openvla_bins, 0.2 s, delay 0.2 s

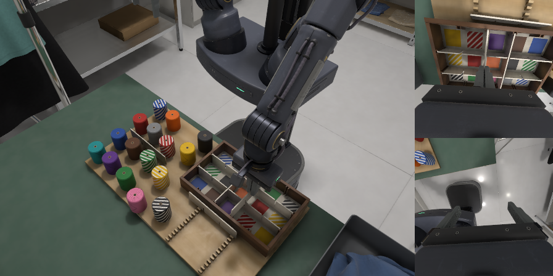R -207 -441 1067, 1 65 76, -66 -56 49, 110. L 115 131 809, 1 65 76, -73 -51 45, 1. Base. Camera 780, -1 -65 -76

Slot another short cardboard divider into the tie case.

128 128 128 128 128 128 255 129 134 135 128 128 128 0 128 128 128
